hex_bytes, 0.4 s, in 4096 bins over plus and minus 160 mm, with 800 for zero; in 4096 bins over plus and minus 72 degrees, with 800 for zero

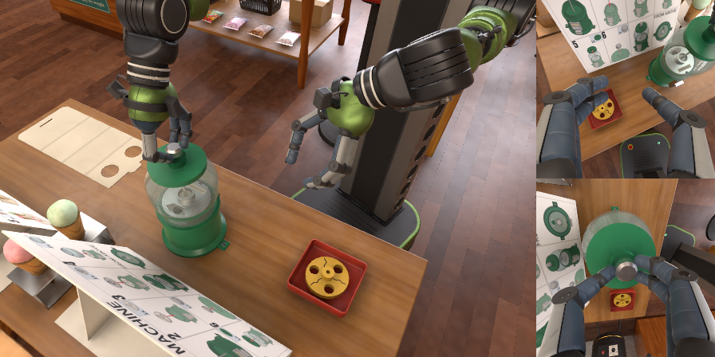R -169 458 481, 6 99 15, 36 -16 92, 23, tips 0 -21 144, 12 20 147, -12 18 146. L 58 429 406, -53 79 -32, -52 0 85, 44, tips 0 31 145, 12 -30 147, -12 -30 147. Base. Camera 1502, 0 75 67, 100 0 0

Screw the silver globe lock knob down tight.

7E781A8047F48DA2E2B2880078581280085180580085B811800800800800800800A6B800800800800800800800800800800800800
